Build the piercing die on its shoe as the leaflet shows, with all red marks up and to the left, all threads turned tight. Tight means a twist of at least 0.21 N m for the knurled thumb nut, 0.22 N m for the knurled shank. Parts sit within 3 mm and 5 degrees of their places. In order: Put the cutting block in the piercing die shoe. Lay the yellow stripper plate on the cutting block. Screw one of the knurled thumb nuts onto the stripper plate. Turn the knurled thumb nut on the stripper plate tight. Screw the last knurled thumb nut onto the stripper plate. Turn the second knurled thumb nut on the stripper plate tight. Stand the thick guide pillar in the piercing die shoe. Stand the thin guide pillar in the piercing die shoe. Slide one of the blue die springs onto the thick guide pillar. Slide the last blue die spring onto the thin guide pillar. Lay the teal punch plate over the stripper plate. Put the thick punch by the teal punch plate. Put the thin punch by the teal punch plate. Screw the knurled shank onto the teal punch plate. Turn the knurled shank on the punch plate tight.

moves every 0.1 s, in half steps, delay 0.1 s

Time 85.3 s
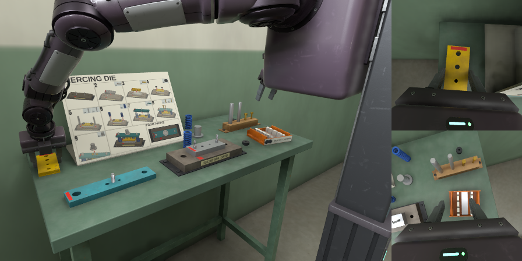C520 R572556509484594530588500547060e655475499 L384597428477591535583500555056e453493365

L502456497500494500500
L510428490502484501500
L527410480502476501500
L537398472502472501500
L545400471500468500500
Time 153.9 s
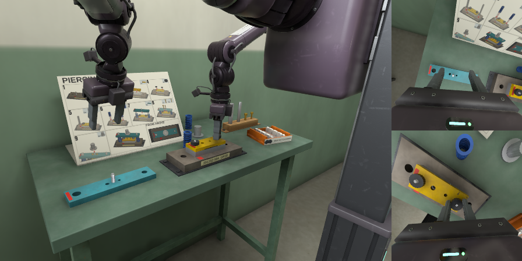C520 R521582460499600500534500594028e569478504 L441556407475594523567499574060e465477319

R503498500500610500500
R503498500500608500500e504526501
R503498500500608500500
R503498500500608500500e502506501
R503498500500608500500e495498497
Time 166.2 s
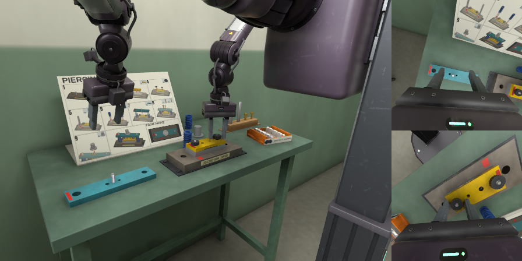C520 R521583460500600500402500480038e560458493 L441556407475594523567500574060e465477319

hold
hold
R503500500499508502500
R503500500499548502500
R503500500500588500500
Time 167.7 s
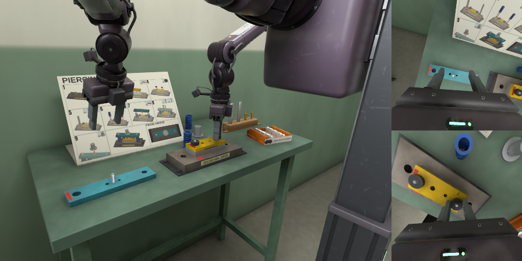C520 R521583460500600500535500594028e568476504 L441556407475594523567500574060e465476319

R503500500502608501500
R503500500500608500500
R503500500500608500500
R503500500500610500500e506526502
R503500500500610500500
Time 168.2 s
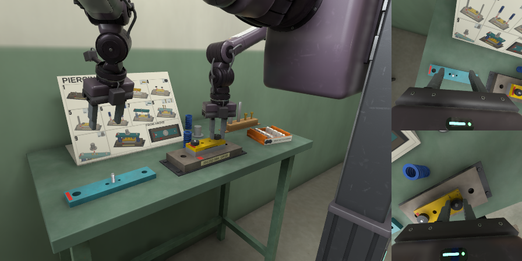C520 R521583460500600501599500517028e571484505 L441556407475594523567499574060e465476319

R503500500500608500500e500504500
R503500500500608500500e498500499
R503500500500608500500e498498499 Le497502505
R503500500500608500500e497494500
R503500500500608500500e500504500
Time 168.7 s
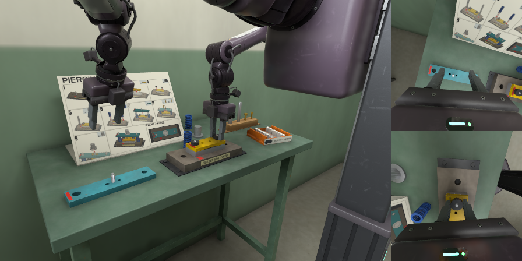C520 R521583460501600500564500424028e571486505 L441556407475594523567500574060e465476319

R503500500500608500500e500500500
R503500500502608501500
R503500500502608501500e506518502
R503500500499602502510
R503500500500562500500
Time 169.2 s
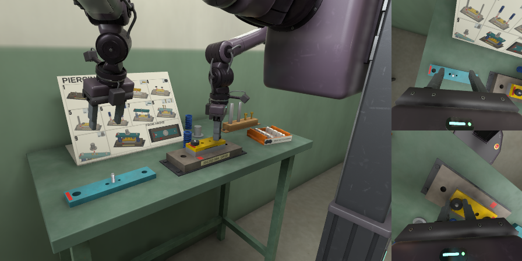C520 R521583460500600500459500409029e573490506 L441556407475594523567499574060e465477319

R503500500500522500500
hold
R503498500
hold
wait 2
R503498500500454500500
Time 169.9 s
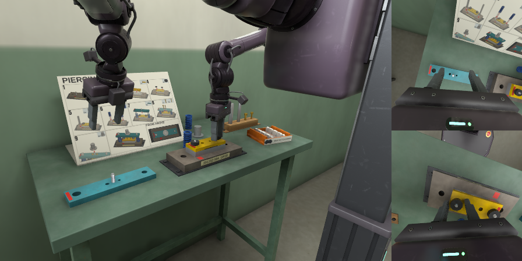C520 R521583460501600500450500413039e573490506 L441556407475594523567499574060e465477319

R503498500500408500500e488476496
R503500500500392500500
R503500500500392500500e486474495
R503500500500392500500
R503498500500392500500e488468496
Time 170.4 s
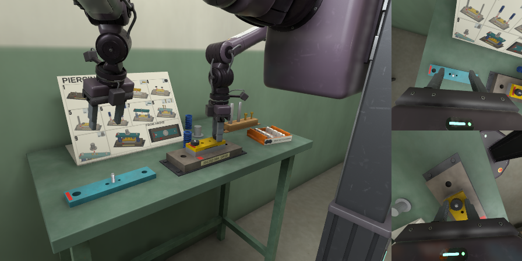C520 R521583460501600501544500410039e570484505 L441556407475594523567500574060e465477319

R503498500499392502500 Le495496507
R503498500500392500500
R503498500500392500500
R504500501500392500500
R502498501500392500500
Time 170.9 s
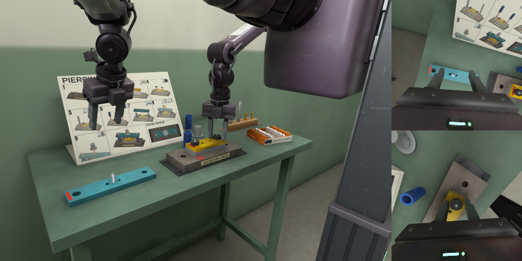C520 R521583460500600501598500482039e567476503 L441556407475594523567500574060e465477319

R503498500500390500500
R503498500499390502500e486468485
R503498500499392502500
R503498500500392500500
R503498500500392500500
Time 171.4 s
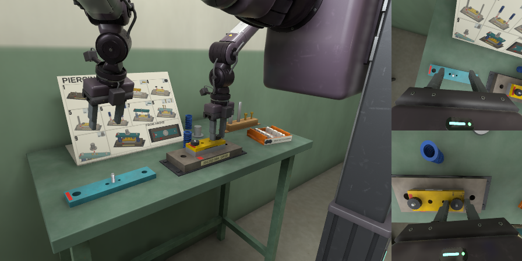C520 R521583460500600500565500576039e564468500 L441556407475594523567499574060e465477319

R503498500500392500500e483466478
R502500501500392500500
R503500500500392500500e495488494
R503498500500392500500e500504503
R504498501500394500500e498500499
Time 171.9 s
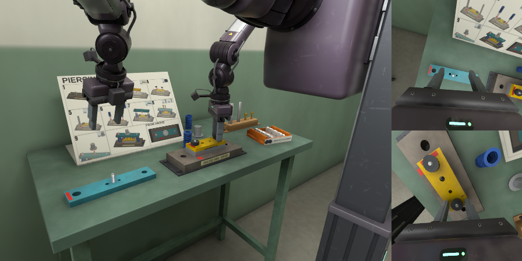C520 R521583460500600500457500590039e561461496 L441556407475594523567499574060e465477319

R504500501500392500500e500502500
R503500500500392500500e498502499
R503498500500392500500e498500499
R503498500500392500500e498500499
R503500500500400500500e497502498
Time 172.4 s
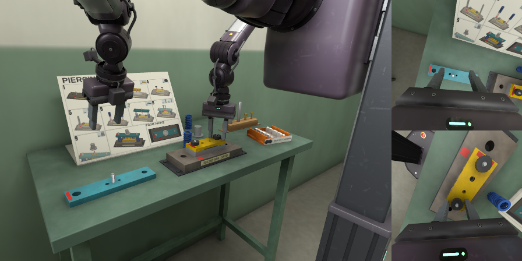C520 R521583460500600500402500519039e561461496 L441556407475594523567499574060e465477319

R503500500500438500500
R502498501500480500500
hold
R503498500500500500462
hold
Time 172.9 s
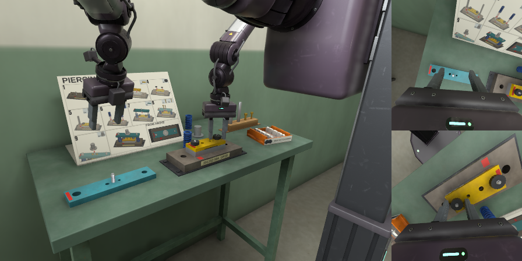C520 R521583460500600500402500481039e561461495 L441556407475594523567499574060e465477319

hold
hold
hold
hold
R503500500500508500500
R503500500500544500500
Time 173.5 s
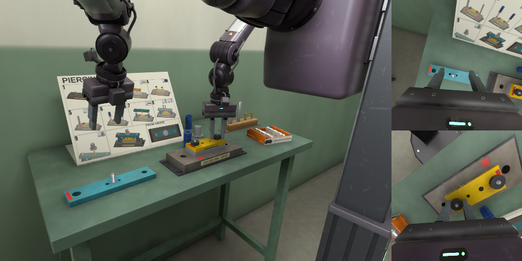C520 R521583460500600500402500482028e561461495 L441556407475594523567499574060e465477319

R503500500500582500500
R503500500499600502500
R503500500499604502500
R503500500500602500500
R503500500500602500500
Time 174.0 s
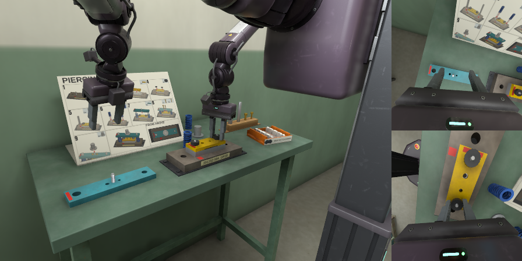C520 R521583460500600500420500560028e564467500 L441556407475594523567499574060e465477319

R503500500500602500500
R503500500500602500500e509528509
R503500500500602500500
R503500500502604501500
R503500500502604501500
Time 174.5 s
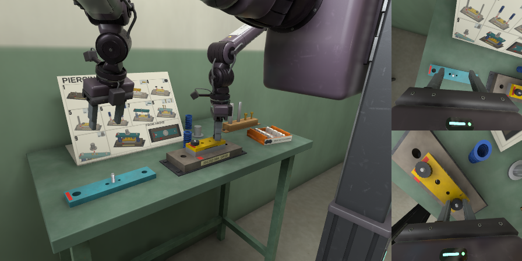C520 R521583460500600500505500600028e568476503 L441556407475594523567499574060e465477319

R503500500500602500500
R503500500500602500500e507520505
R503500500500602500500
R503500500500602500500
R503500500502604501500
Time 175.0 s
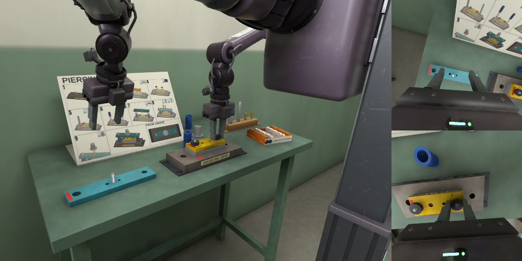C520 R521583460500600500591500542028e571485505 L441556407475594523567499574060e465478319

R503500500502604501500e504518501
R503500500499600502500e500496500
R503500500499586502500
R503500500500570500500
R503498500500564500500e495496497
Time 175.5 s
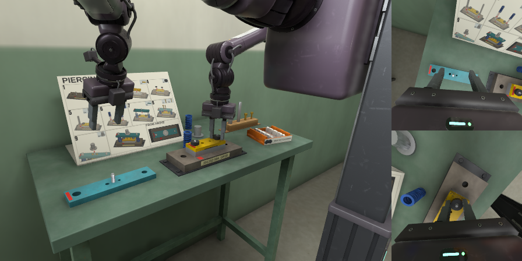C520 R521583460500600500591500459028e572487506 L441556407475594523567499574060e465477319

R503498500500564500500e494486498
R503498500500566500500
R503498500500566500500e503508502
R503500500500566500500e497492500
R503500500500562500510
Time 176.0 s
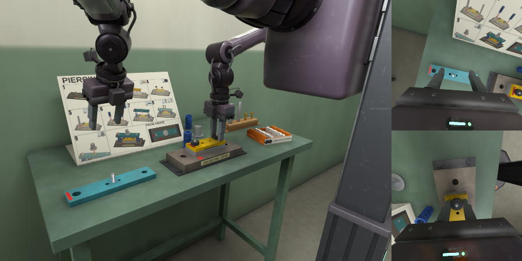C520 R521583460500600500556500417029e572487506 L441556407475594523567499574060e465477319

R503498500500538500509
hold
hold
hold
hold
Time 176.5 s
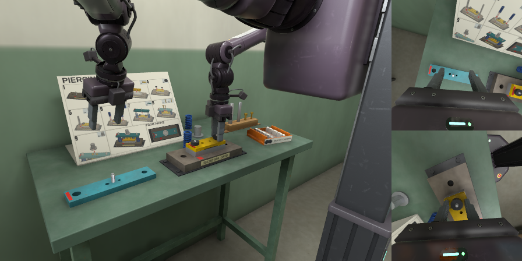C520 R521583460501600500536500407038e571486506 L441556407475594523567499574060e465477319

R503500500
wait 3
R503482500e499480502
R504464501500494500503e494462498
R505454506502482497500e493446500
R511454515503470495500e493438495
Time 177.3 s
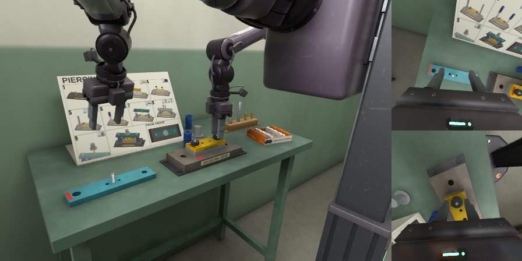C520 R521578461501600500540500408038e571479505 L441556407475594523567500574060e465476319

R518462533503466495500e509446501
R521466549503466495500e519446504
R524470559505464493500e522444503
R526472560505464493500e525454503
R526474560505466493500e530466506
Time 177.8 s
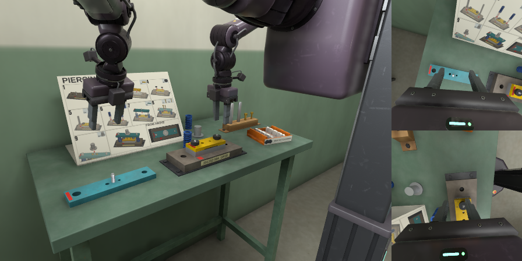C520 R525569471505600505565500424041e575466506 L441556407475594523567499574060e465477319

R524478559505466496500e531474508
R523480561505464496500
R526482563506464495500
R526482563507466497500
R525482562507466497500
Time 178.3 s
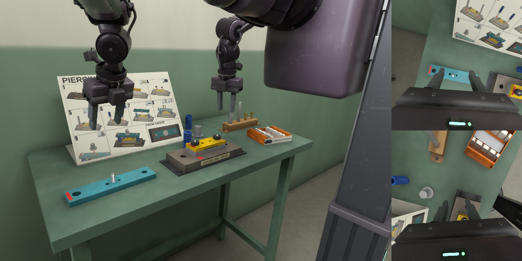C520 R531563488507599511587500450041e584458508 L441556407475594523567499574060e465477319

R525482562507464497500
R523482561507464497500
R525484562508464499500
R524486563508464499500
R525490562507466500500
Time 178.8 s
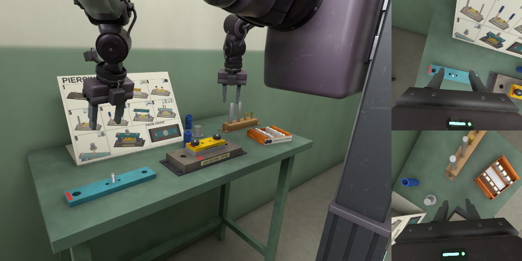C520 R538558507503598520599500486041e599454510 L441556407475594523567499574060e465477319

R524494563507466500500e553514508
R523496561507464500500e558532512
R522500559507464500500e555532509
R515510548506466502500e544532507
R508516533508466503500e534530504
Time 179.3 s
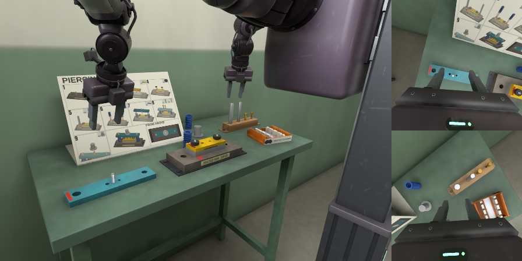C520 R543557522496596526599500516041e612458512 L441556408475594523567499574060e465477319

R503518520506470502500e527532504
R499516509504478501500e514532505
R499508504e505520503
R500502500502498501500
hold
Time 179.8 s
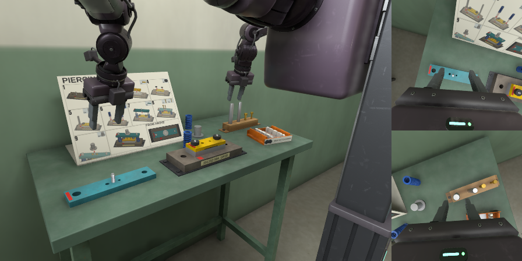C520 R544562528489595528592499538041e619466513 L441556408475594523567500574060e465477319

hold
R503498500
hold
R502506501500500500493
R499518504
R499528509499500502500
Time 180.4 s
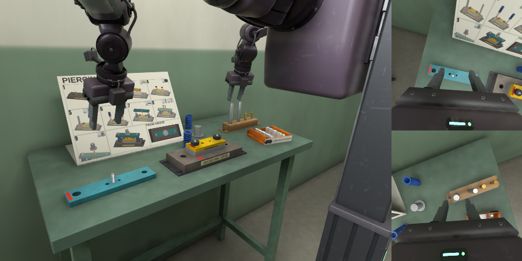C520 R544563528489595529592499538041e619467513 L441556407475594523567500574060e465477319

R497532510
R499534509
R499534509e489526505
R499532509e492530504
R500528507
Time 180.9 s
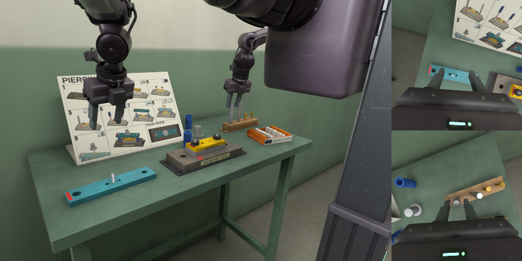C520 R542572531488595528592500538034e617471514 L441556408475594523567500574060e465477319

R499518504
hold
hold
R503498500502500501466
hold
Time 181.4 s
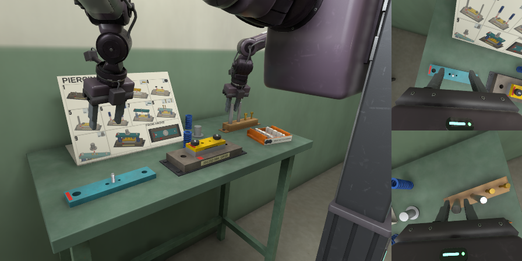C520 R542576532488595528592500538034e616474515 L441556408475594523567500574060e465477319

hold
hold
hold
hold
hold
hold
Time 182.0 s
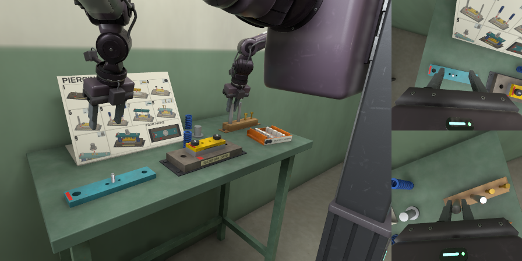C520 R542576532488595529592500538020e616474515 L441556408475594523567500574060e465477319

hold
hold
R501480498
R501462498
R501448498500496500500
R500440493500492500500
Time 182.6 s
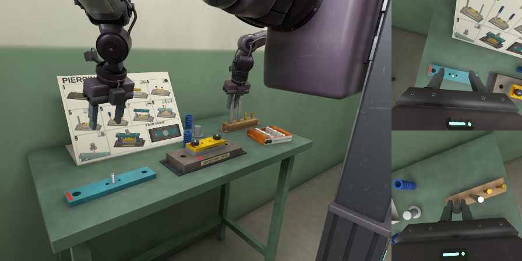C520 R542571532488595529592500539020e617473514 L441556408475594523567500574060e465477319

R486438471500486500500
R471440445500480500500
R458446424500476500500e464468499
R453452415500474500500
R452460409500474500500
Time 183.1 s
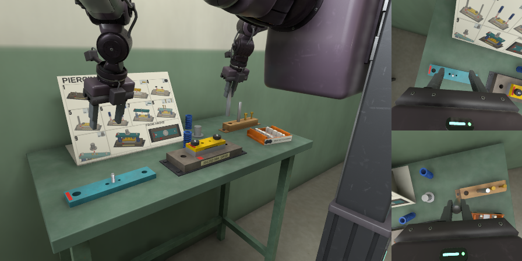C520 R533554517483595526582500557020e614465514 L441556408475594523567500574060e465477319

R449468405500476500500
R451480404500476500500
R451488404500474500500e424484490
R449494403500474500500e419488487
R449496403500474500500e419488482
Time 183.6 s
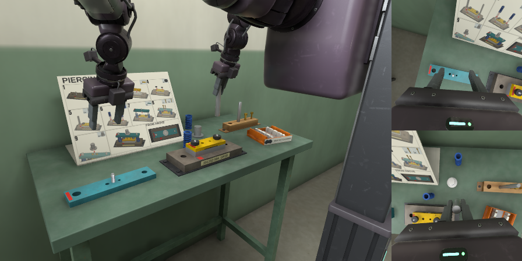C520 R519550490477595521566499575020e594460511 L441556408475594523567500574060e465477319

R450498401499476502500
R451496404499476502500
R451496404500474500500
R451498404500474500500
R451496404500476503500e423498453
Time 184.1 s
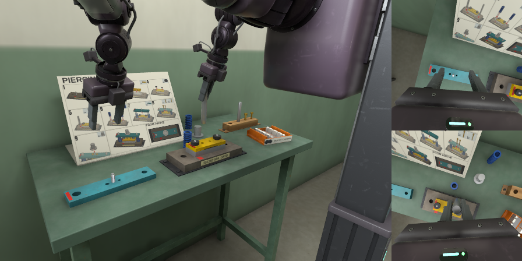C520 R505550466474595515548499588020e575459505 L441556407475594523567500574060e465477319

R451498404500476503500e427498448
R454512406500474500500e431510449
R461530416500472500500e439522452
R473554441499474502500e457532467
R488568469499478502500
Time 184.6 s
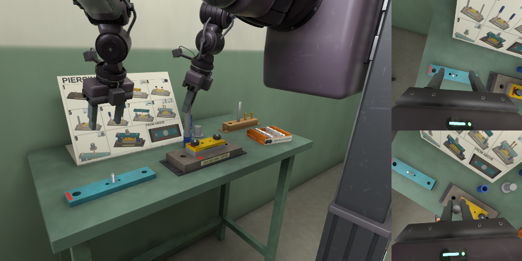C520 R492555441470595509525499597020e555461491 L441556407475594523567499574060e465477319

R498558489499482502500
R501538498500486500500
R504518501500492500500
hold
hold
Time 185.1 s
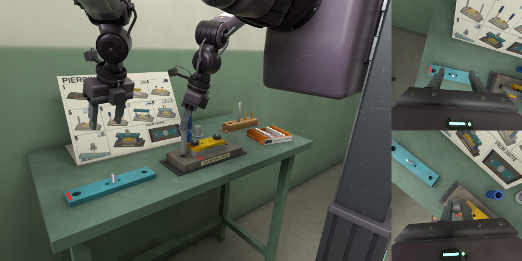C520 R490567438469595504513500599020e552468489 L441556408475594523567500574060e465477319

hold
R502502501
R502506501
R503508500
R506510499
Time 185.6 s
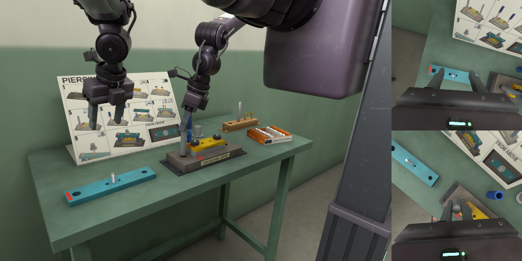C520 R490568438469595504513500599020e552469489 L441556407475594523567499574060e465477319

R506510499
R504508501
hold
R503498500
hold
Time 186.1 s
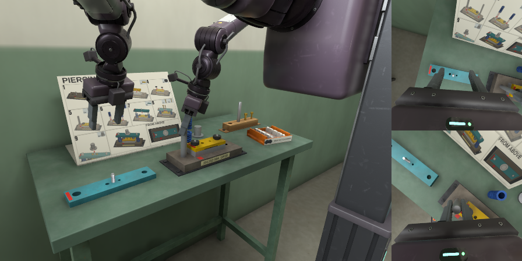C520 R490571438469595504513500599020e551471489 L441556407475594523567499574060e465477319

hold
R503504500
R503514500
R503516500
R504514501
R504510501
R503508500
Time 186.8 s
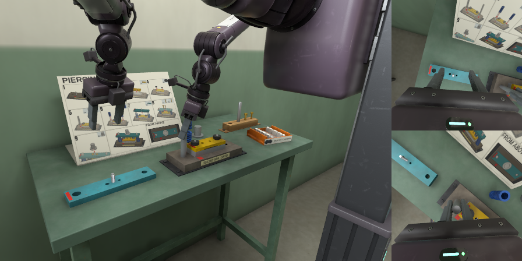C520 R490575438469595504513500599020e550474488 L441556407475594523567499574060e465477319

hold
hold
R503502500500500500514
hold
hold
hold
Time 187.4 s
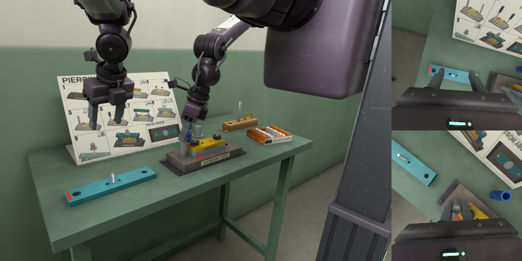C520 R490576438469595505513499599020e550474488 L441556407475594523567500574060e465477319

hold
R504498501
R504494501
R510480500
R516464499
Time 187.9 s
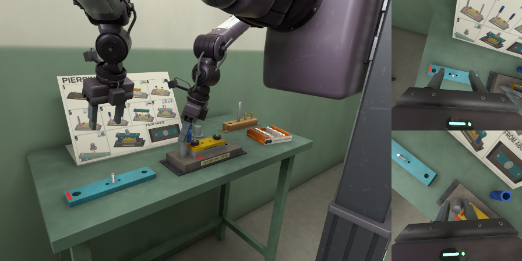C520 R491576438469595504513499599034e550474488 L441556407475594523567499574060e465477319

R518450498
R522444501500504500503
R533448523500514500500
R546454550500522500500e540466531
R553464574500524500500
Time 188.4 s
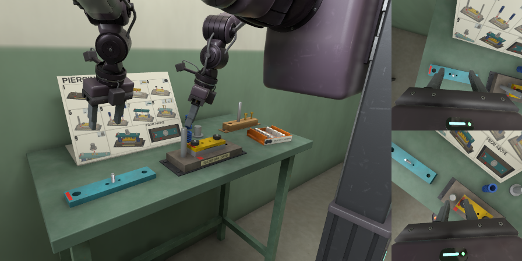C520 R497562442469595507520500598034e555467492 L441556407475594524567499574060e465477319

R556474587500526500500
R558480590500526500500
R558484590500524500500
R558486590501524498500
R560490592501526498500e585492533
